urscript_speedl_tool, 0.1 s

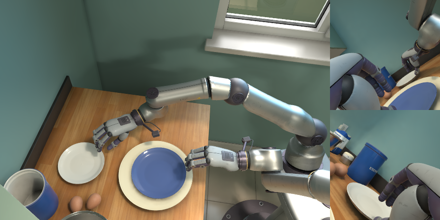R -192 927 521, -55 78 -30, -70 -62 -36, 29, tips 17 28 136, 24 74 138, 6 74 138, -14 74 134. L 126 879 438, -69 73 2, 73 69 -2, 25, tips 17 -30 137, 24 -72 138, 6 -72 138, -14 -73 133. Camera 982, 3 80 60, 100 -3 0

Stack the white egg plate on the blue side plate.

speedl(in_tool([0.000, 0.000, 0.000, 0.00, 0.00, 0.00]), a=5) # right
rq_move(186) # right
set_thumb([0.000, 0.000, 0.000]) # right
set_index([0.000, 0.000, 0.000]) # right
set_middle([0.000, 0.000, 0.000]) # right
set_ring([0.000, 0.000, 0.000]) # right
speedl(in_tool([-0.144, -0.061, -0.109, 0.07, -0.05, -0.16]), a=5) # left
rq_move(195) # left
set_thumb([0.000, 0.000, 0.000]) # left
set_index([0.000, 0.000, 0.000]) # left
set_middle([0.000, 0.000, 0.000]) # left
set_ring([0.000, 0.000, 0.000]) # left
